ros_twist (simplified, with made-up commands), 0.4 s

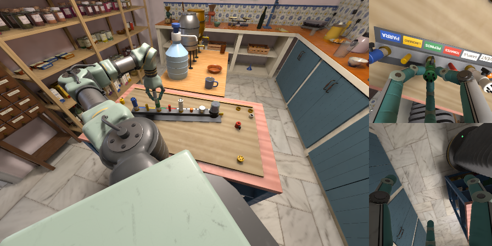R 396 -380 268, 0 0 -100, 0 100 0, 142, tips 0 -82 147, 71 41 147, -71 41 147. L 201 658 131, 0 0 -100, 98 20 0, 24, tips 0 19 145, 18 -10 146, -18 -11 145. Base. Head 61 48. Camera 62 72 571, 32 59 -74, 87 -48 0

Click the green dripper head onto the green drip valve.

right_twist: {linear: {x: 0.000, y: -0.001, z: 0.000}, angular: {x: 0.00, y: 0.00, z: 0.00}}
right_gripper: {position: 0.142}
right_thumb: {thumb_x: 0.000, thumb_y: 0.000, thumb_z: 0.000}
right_index: {index_x: 0.000, index_y: 0.000, index_z: 0.000}
right_middle: {middle_x: 0.000, middle_y: 0.000, middle_z: 0.000}
left_twist: {linear: {x: 0.000, y: -0.001, z: 0.001}, angular: {x: 0.00, y: 0.00, z: 0.00}}
left_gripper: {position: 0.034}
left_thumb: {thumb_x: 0.000, thumb_y: 0.029, thumb_z: 0.006}
left_index: {index_x: 0.027, index_y: -0.018, index_z: 0.009}
left_middle: {middle_x: -0.028, middle_y: -0.016, middle_z: 0.008}
cmd_vel: {linear: {x: 0.000, y: 0.000}, angular: {z: 0.000}}
head: {pan: 0.00, tilt: 0.00}
